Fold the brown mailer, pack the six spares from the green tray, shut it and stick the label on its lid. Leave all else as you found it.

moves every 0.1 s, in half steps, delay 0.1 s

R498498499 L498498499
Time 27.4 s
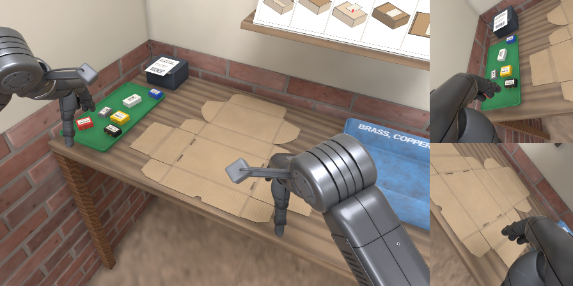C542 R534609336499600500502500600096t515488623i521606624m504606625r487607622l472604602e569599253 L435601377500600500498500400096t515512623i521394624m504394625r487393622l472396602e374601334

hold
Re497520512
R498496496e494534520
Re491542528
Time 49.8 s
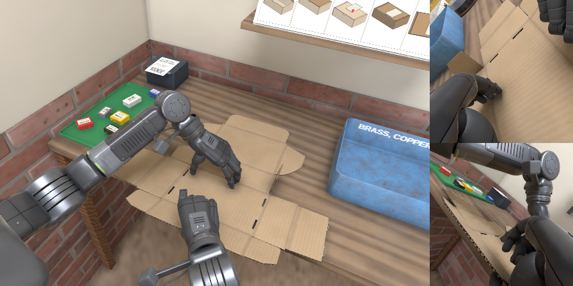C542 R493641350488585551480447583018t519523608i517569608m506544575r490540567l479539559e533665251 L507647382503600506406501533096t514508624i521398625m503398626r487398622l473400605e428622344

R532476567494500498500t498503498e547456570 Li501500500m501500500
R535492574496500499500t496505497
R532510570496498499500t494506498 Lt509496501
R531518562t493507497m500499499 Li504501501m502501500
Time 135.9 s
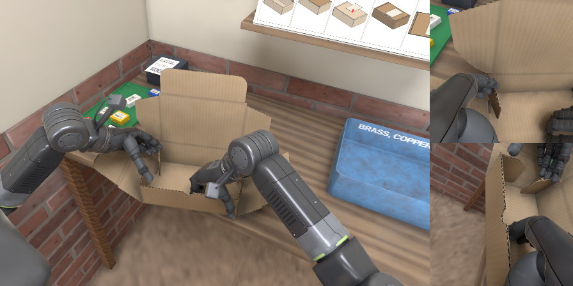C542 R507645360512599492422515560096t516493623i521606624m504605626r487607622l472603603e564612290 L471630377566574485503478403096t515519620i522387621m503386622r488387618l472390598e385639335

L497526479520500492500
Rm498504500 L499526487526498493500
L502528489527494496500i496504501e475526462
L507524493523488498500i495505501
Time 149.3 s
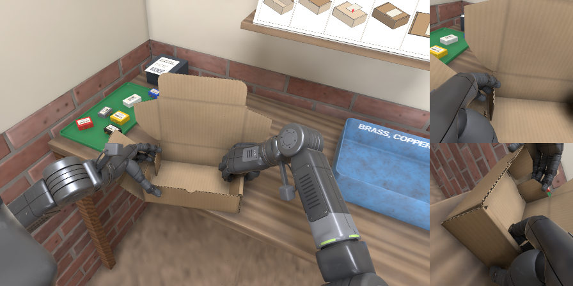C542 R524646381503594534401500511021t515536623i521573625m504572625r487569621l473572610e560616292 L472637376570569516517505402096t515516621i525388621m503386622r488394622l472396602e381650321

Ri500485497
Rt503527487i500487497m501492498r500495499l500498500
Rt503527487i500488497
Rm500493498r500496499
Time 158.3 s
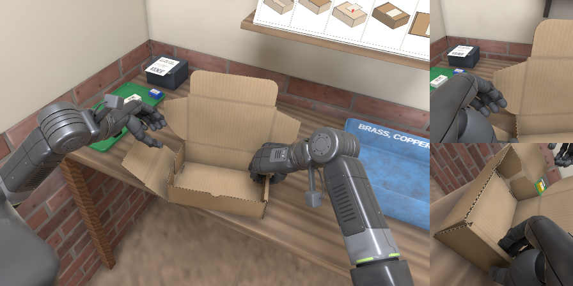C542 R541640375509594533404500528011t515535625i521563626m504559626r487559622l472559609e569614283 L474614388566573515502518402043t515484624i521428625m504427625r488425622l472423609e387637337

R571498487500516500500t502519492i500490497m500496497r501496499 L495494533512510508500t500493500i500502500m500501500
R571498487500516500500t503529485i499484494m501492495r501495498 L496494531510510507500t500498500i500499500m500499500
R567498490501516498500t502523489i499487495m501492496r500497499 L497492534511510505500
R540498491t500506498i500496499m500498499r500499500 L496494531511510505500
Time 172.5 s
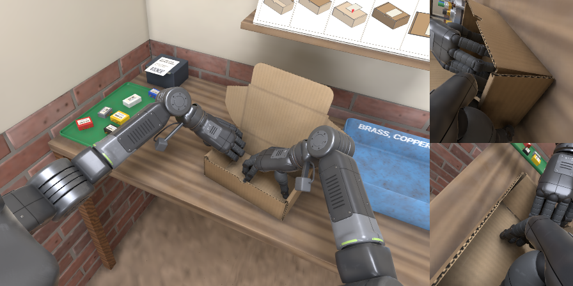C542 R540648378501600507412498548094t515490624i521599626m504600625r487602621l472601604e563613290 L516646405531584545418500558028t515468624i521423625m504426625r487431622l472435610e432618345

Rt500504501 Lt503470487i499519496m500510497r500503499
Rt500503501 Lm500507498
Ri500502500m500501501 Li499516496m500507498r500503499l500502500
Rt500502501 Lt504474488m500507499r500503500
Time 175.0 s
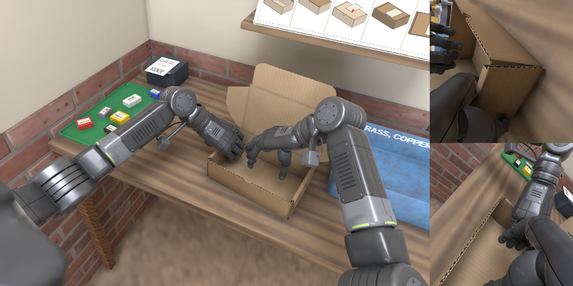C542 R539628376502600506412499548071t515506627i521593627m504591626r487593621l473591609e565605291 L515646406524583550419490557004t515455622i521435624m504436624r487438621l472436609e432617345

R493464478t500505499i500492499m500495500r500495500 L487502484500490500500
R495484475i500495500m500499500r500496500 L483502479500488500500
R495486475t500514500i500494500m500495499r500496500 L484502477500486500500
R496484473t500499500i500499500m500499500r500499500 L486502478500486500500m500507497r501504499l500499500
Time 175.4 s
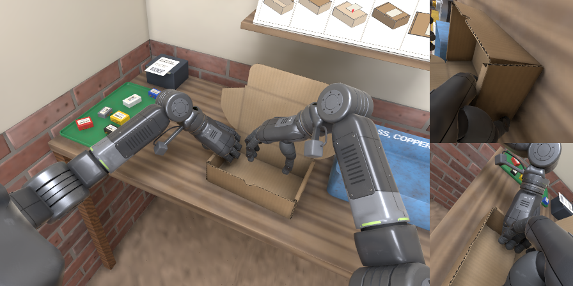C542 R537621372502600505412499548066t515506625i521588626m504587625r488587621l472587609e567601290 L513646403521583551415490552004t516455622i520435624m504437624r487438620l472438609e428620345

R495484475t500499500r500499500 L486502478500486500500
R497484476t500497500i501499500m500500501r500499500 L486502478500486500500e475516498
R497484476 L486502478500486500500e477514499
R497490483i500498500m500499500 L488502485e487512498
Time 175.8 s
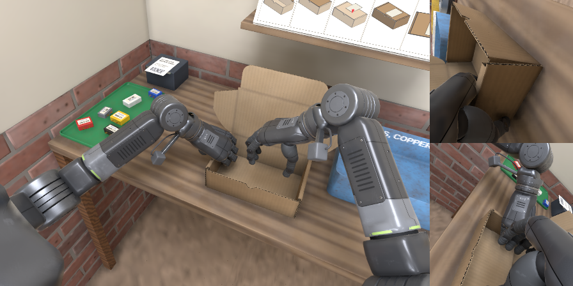C542 R537618367502600505412499548062t515508625i521585626m504585626r488585621l472587609e570601287 L510646399516583553411490544004t516455622i520435624m504437624r488439621l472437609e423625344

R497496491 L494502491499496502500
hold
R498498499 Lt503478489m500507497r500505498
L497502498500500500500
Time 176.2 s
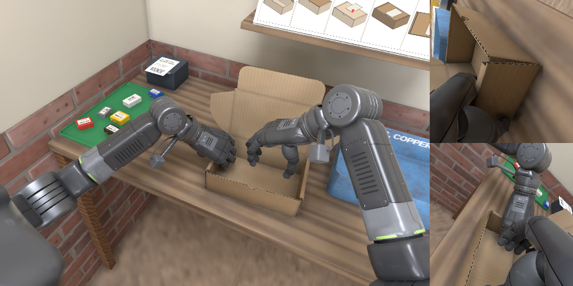C542 R537617365502600505412499548061t515509625i521584625m504584626r488585621l472587609e571601286 L509646398514583553409489541004t516455622i520435624m504437624r488439620l472437609e421626344

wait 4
R496498499
R494496501
hold
R498498499 Lt502479489m501508497
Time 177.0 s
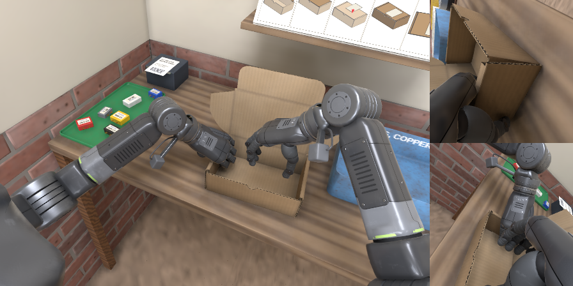C542 R536617366502600505412499548061t515509625i521584625m504584626r488585621l472587609e571601286 L509646398515583553409489541004t515455622i520435624m504437624r488439620l472437609e421627344

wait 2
L497502501500504500500
L499502502500510500500
L498502503500512500500
L499502504500512500500
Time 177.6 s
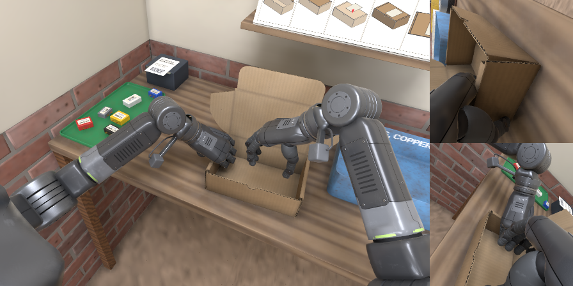C542 R536617365502600505412499548061t515509625i521584625m504584626r488585621l472587609e571601286 L509646398516583553411490544004t516455622i520435624m505437624r488440620l472437609e421626344

hold
Lt501484493i500510497m500505498r500503499
L501500498499496497500t500495498i500504499m500502499r500501500
L503500495499490494500t500501500i500499500m500499500r500499500
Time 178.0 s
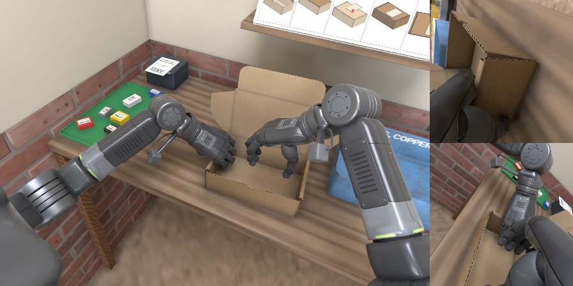C542 R536617365502600505412499548061t515509625i521584625m504584626r488585621l472587609e571601286 L509646398519583552413490549004t516455622i520435624m505438624r488440620l472437609e422625345

L506498494497488493500t500501500m500498500r500498500l500498500
L506496494497488493500t500501500i500497500m500498500r500498500l500497500
Lt500501499i500497500m500497500r500497500l500496500
L501496496499498497500t500507500i500494500m500494500r500494500l500493500
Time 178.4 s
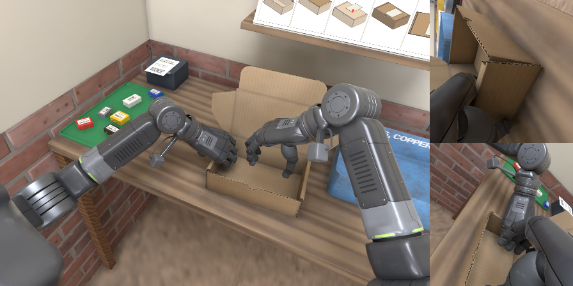C542 R536617366502600505412499548061t515509625i521584625m504584626r488585621l472587609e571601286 L510646398518584552410494542009t516458623i520434624m504435624r487438620l472435609e421627344

Lt500520501i500491501m500491501r500490501l500491500
Li501493501r500492501
Lt499513501i501497500m500497501
Li501501500m500501501
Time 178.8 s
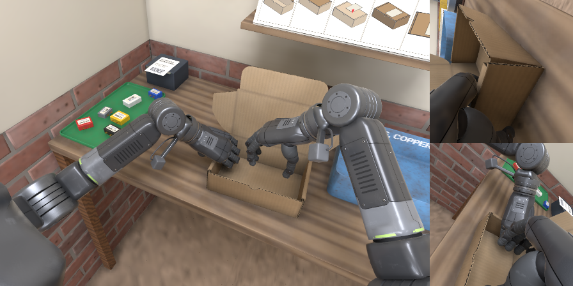C542 R536617365502600505412499548061t515509625i521584625m504584626r488585621l472587609e571601286 L511646398519584551409495541033t516474624i520425625m504427625r487429621l472426609e421628344

Li500503500r500499500
L497500501
hold
hold
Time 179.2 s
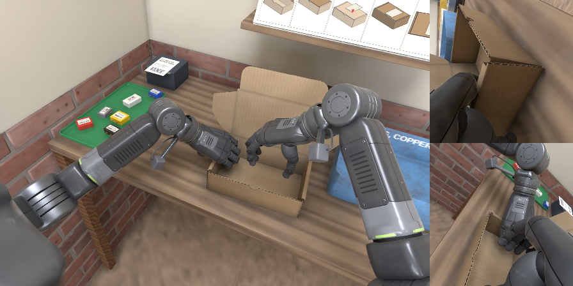C542 R536617366502600505412499548061t515509625i521584625m504584626r488585621l472587609e571601286 L510646398519584551409495541036t515478624i521427625m504428626r487427621l472425609e421628344

L497498498
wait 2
L496478495494496494500t500504500i500496500m500496499r500496500l500496500
L495460489487492487500
L496450488485488483500i500497500m500496500
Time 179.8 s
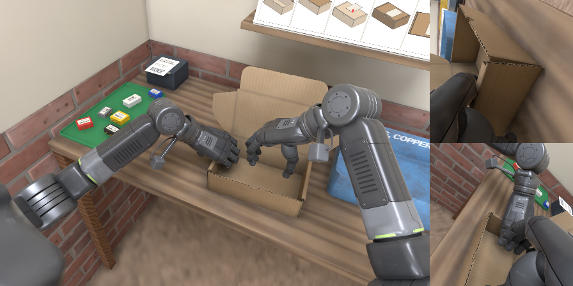C542 R536617366502600505412499548061t515509625i521584625m504584626r488585621l472587609e571601286 L510645397519584550409497541037t515479624i521427625m504427625r487426621l472424609e421628344

L493448488485490483500
L486436496491494489500
L476430503
L474452507
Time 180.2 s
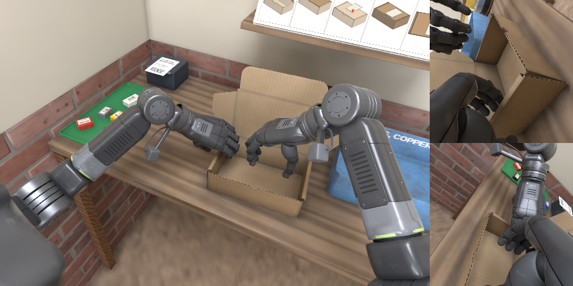C542 R536617366502600505412499548061t515509625i521584625m504584626r488585621l472587609e571601286 L509634395525586544407510534044t515482624i521424625m504423625r487423621l472421609e419627344

L477486506
L485508504
L494514501
L498516499
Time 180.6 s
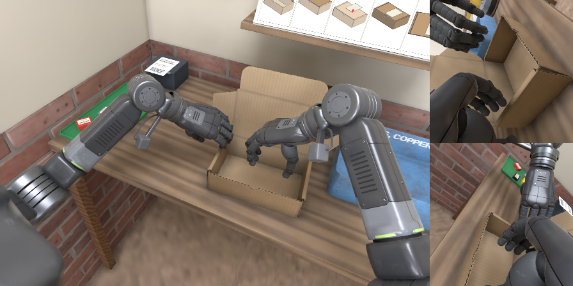C542 R536617366502600505412499548061t515509625i521584625m504584626r488585621l472587609e571601286 L505629397525586544407510534044t515482624i521424625m504423625r487423621l472421609e417625346

L498516499
L498522499
L497528501
Li502500501
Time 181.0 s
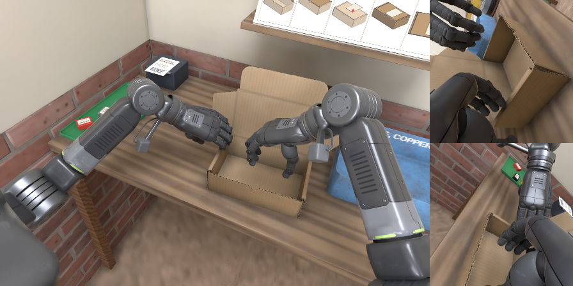C542 R536617365502600505412499548061t515509625i521584625m504584626r488585621l472587609e571601286 L505631397527586544407512534044t515482624i520424625m504423625r487423621l472421609e416626345

hold
hold
hold
Li503501501
L498502496
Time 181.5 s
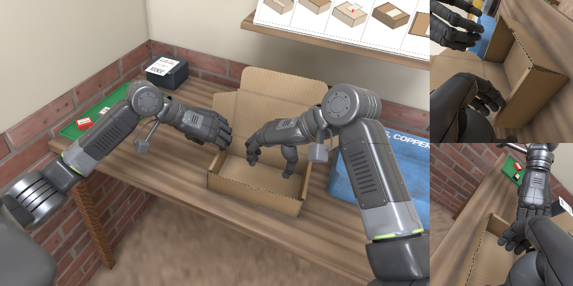C542 R536617365502600505412499548061t515509625i521584625m504584626r488585621l472587609e570601286 L505631397528585544407513534044t515482624i519423625m504423625r487423621l472421609e416627345

L498462492499500504500
R504496493500506500500 L498442470494502501500t500506501i504494501m500494500r500494500l500494500
R508494484501514498500 L494442438491502496500t500508501i501491500m500492500r500492500l500492500
R512494479502520497500 L485470411486504493500i499493499
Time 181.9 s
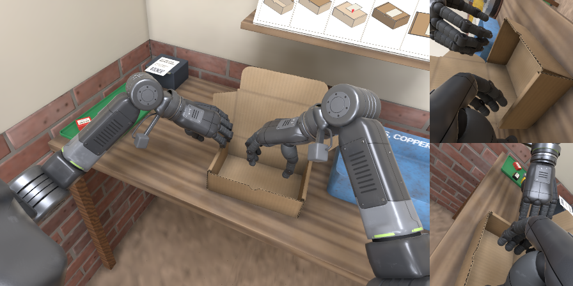C542 R537617366502600505413499549061t515509625i521584625m504584626r488585621l472587609e571601286 L505626395527587542407513534046t515483624i522423626m504422625r487422621l472420610e417624346

R514494478502522497500 L481490396482506488500
R516496480501524498500 L482500391479506488500
R518498481502524497500 L484506391477506487500
R516498480502524497500 L486506392479506488500
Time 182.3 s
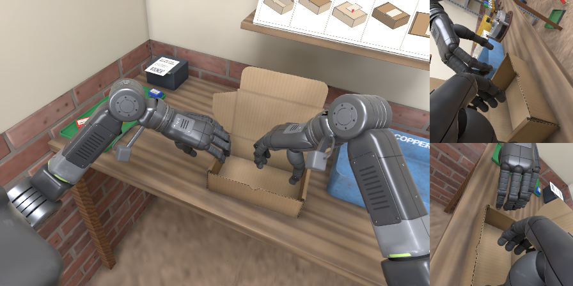C542 R540616361505600506421500562061t515509625i521584625m504584626r488585621l472587609e575602280 L502622374535589531409523535060t515490625i521416625m504416625r487415621l472413609e412632343

R516496480502524497500 L488510388479506488500
R514496483501522498500 L493512389481506489500
R511496483501518498500 L498516392482506491500
R511498483501518498500 L502520393484504492500
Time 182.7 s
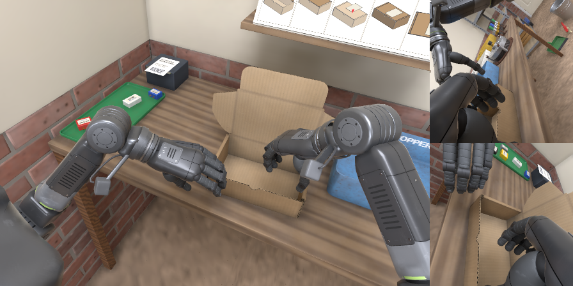C542 R544616358508600506433501574061t515509625i521584625m504584626r488585621l472587609e579603274 L500624351543589517413535535060t515490625i521416625m504416625r487415621l472413609e407642335

R512496486501516498500 L506524394486504493500
R511496488501514498500 L510528391487504494500e502550443
R508496488501514498500 L512530392488504492500e505550438
R508498488501514498500 L515532392488504492500e506550434
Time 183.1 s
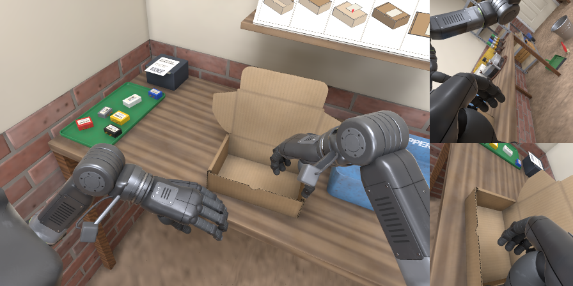C542 R547616355509599506442501581061t515509625i521584625m504584626r488585621l472587609e581603270 L502629329548588507416543533060t515490625i521416625m504416625r487415621l472413609e406652325

R508498488501512498500 L514534396490504493500e494536448
R506498492501510498500 L511524418492502494500e485518473
L505512457e487504491
hold
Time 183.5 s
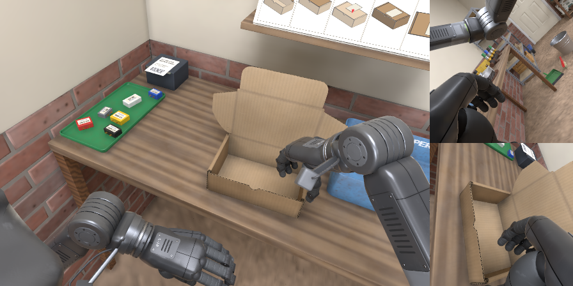C542 R549616353511599506450500586061t515509625i521584625m504584626r488585621l472587609e583603267 L505636308552585500419549531060t515490625i521416625m504416625r487415621l472413609e405660315

hold
hold
hold
B501500506
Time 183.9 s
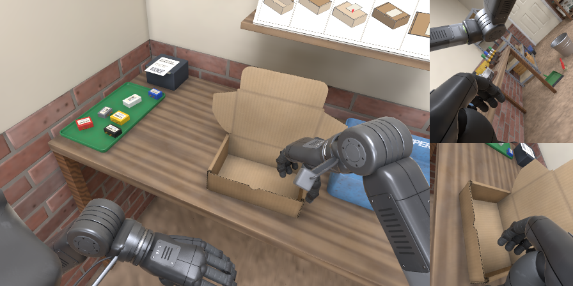C542 R549616353511599506450501587061t515509625i521584625m504584626r488585621l472587609e583603267 L505636307552585499419550531060t515490625i521416625m504416625r487415621l472413609e405660315

B504501517
B508502529
B511502540
B513503551
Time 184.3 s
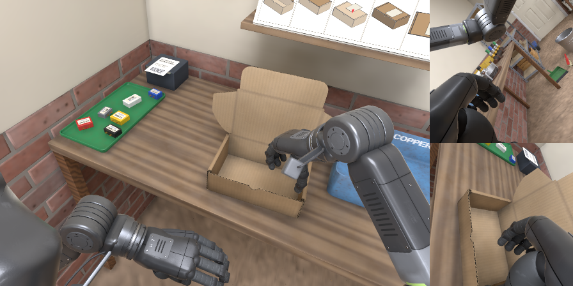C542 R542616360511599506445500583061t515509625i521584625m504584626r488585621l472587609e582603274 L501636312552585502417550526060t515490625i521416625m504416625r487415621l472413609e402660314

B514504561
R497496498 L497498498 B516504567
B518504573
B519504576
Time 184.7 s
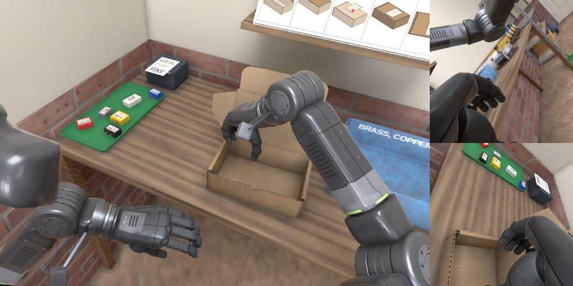C542 R518616382509599508430501572061t515509625i521584625m504584626r488585621l472587609e574603303 L488636326551585512414550510060t515490625i521416625m504416625r487415621l472413609e390660310

B519505578
B519505579
B519505576
B518505573
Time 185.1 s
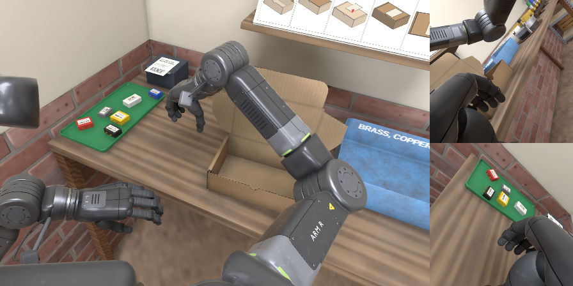C542 R484616402507599510416501554061t515509625i521584625m504584626r488585621l472587609e557603337 L467636341547585523414550490060t515490625i521416625m504416625r487415621l472413609e376660303

B516504565
B515503560
B513503551
B510502539
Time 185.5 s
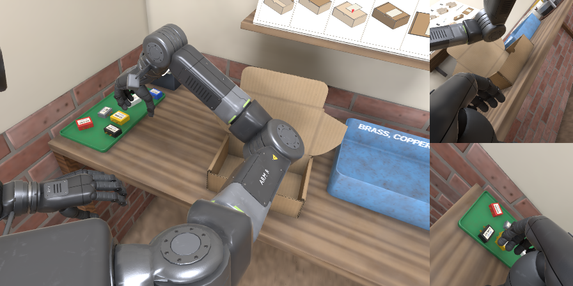C542 R453616412505599511407501536061t515509625i521584625m504584626r488585621l472587609e536603364 L448636349542585532418550474060t515490625i521416625m504416625r487415621l472413609e365660293

B507502528
B504501516
hold
hold
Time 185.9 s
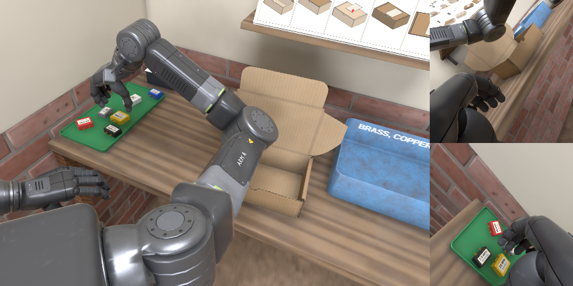C542 R441616414505599511404501530061t515509625i521584625m504584626r488585621l472587609e525603374 L440636351539585535420550468060t515490625i521416625m504416625r487415621l472413609e361660288

hold
hold
hold
hold
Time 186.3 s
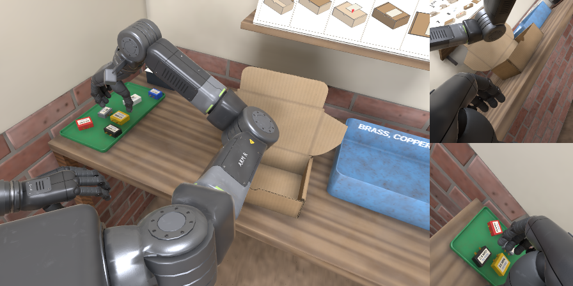C542 R441616414504599511405501530061t515509625i521584625m504584626r488585621l472587609e525603374 L441636351539585535420550468060t515490625i521416625m504416625r487415621l472413609e361660288

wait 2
Rt500499500i500502501m500501500
Rt499493500i501509501m500506500r500488497l501495500
Rt499486500i502513501m501513501r501468484l503474497
Rt500482498i503517498m502518500r502457460l506455479
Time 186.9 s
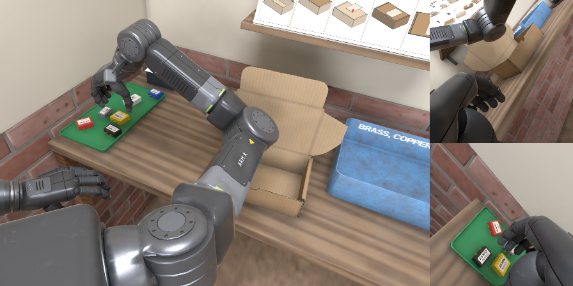C542 R441616414504599511405501530065t515507625i521588626m504586626r488582621l473586609e525603374 L441636351539585535420550468060t515490625i521416625m504416625r487415621l472413609e361660289

Rt500486498i502511498m502516499r502470454l506460459
Ri501508498r501487467l502479456
hold
Rr500500497
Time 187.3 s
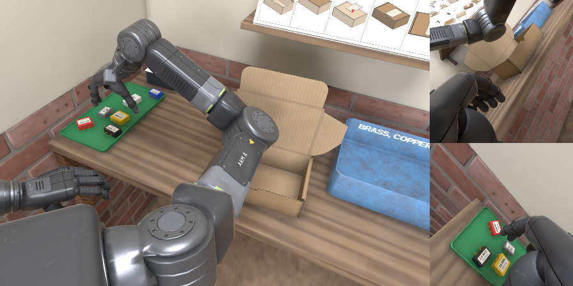C542 R441616414504599511405501530096t515489623i524605625m506605625r490540574l478538571e525603374 L441636351539585535420550468060t515490625i521416625m504416625r487415621l472413609e361660288

R498498499t500501500i500498500m500498500r500501495l500501496
R495504528501506498500t500507501i500493501m500492500
R490514565503514499500t500512501i500489500m500487500
R487518588503520499500t500515501i500492499m500487500
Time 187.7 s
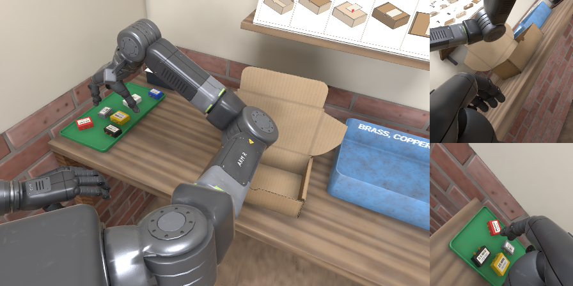C542 R441616416505599512405501531096t515490624i523601626m506603625r490540568l478539560e524603374 L441636351539585535420550468060t515490625i521416625m504416625r487415621l472413609e361660288

R488520593503522499500t500513500i500495498m500488500
R488518593504520498500t500512500i500493499m500488500
R488520593506520499500t500507500i500488500m500489500
R488518593506520499500t500506500i500494500m500495500
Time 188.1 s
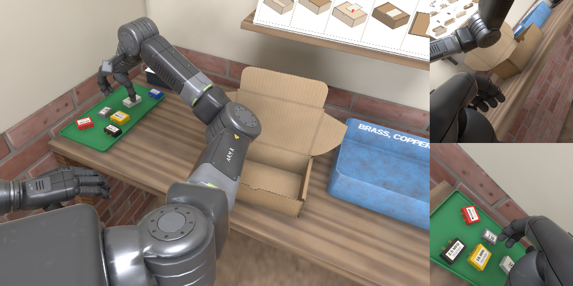C542 R439621435507599512410501544067t515507624i523591625m506587625r490540567l478540559e514603378 L441636351539585535420550468060t515490625i521416625m504416625r487415621l472413609e361660289

R488518593506520499500t500504500i500494500m500497500
R486518592506522499500t501505500i500498500m500498500r500500499
R486518592506520499500t500499500i500499500m500499500
R490512561506514499500t500504500i500498500m500498500
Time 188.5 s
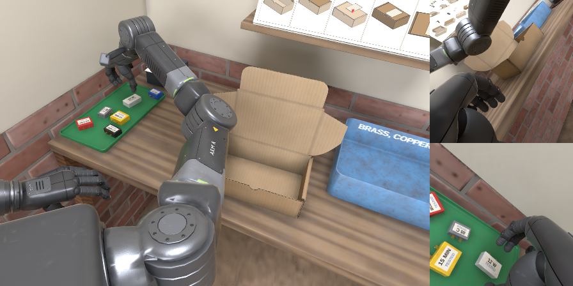C542 R437625455510599512418501557052t515514624i523581625m506580625r490540567l478540559e501600380 L441636351539585535420550468060t515490625i521416625m504416625r487415621l472413609e361660289

R495502525t500499500m501500500
hold
Rt500499500m500501500
hold
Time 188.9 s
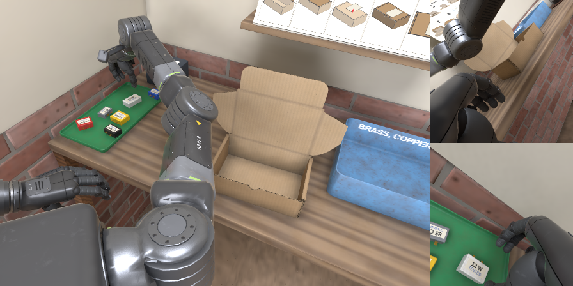C542 R436627463511598513422500562050t515514624i523580625m507579625r490540566l478540559e493597381 L440636351539585535420550468060t515490625i521416625m504416625r487415621l472413609e361660288

R500508500t500499500i500501500m500502500
R501534503
R501554506m500501500
R501560506500498500500t500499500
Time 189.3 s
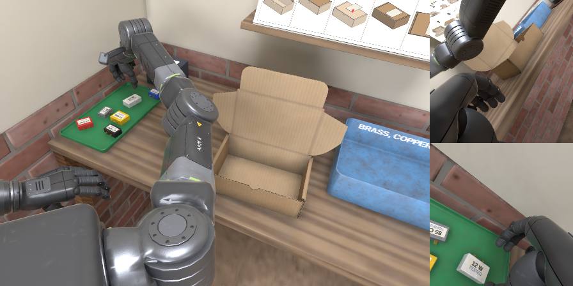C542 R436630464511598514422500562052t515514624i523580625m506581625r490540566l478540559e493598381 L440636351539585535420550468060t515490625i521416625m504416625r487415621l472413609e361660288

R501554503
R500544500
R500534500
R500528500
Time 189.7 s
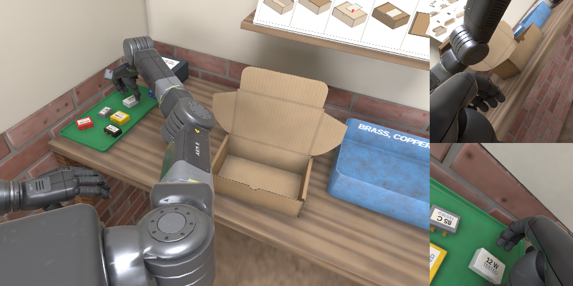C542 R436642465511598514421500561053t515513624i523580625m506581625r490540566l478540559e492604380 L440636351539585535420550468060t515490625i521416625m504416625r487415621l472413609e361660288

R499522497e498504499
R499510497
hold
hold
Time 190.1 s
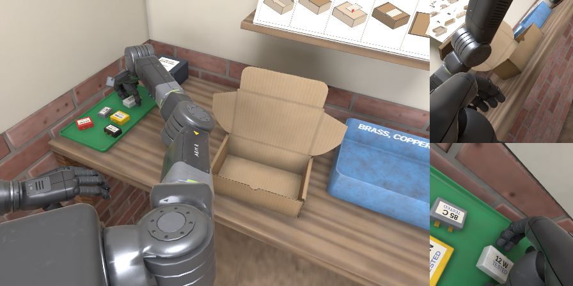C542 R436647465511598514421500561053t515513624i523580625m506581625r490540566l478540559e491605380 L441636351539585535420550468060t515490625i521416625m504416625r487415621l472413609e361659288

Rt500505500i500496500m500496500
Ri500495500m500495500
Rt500505500m500495500
Rt500504500i500495500m500495500
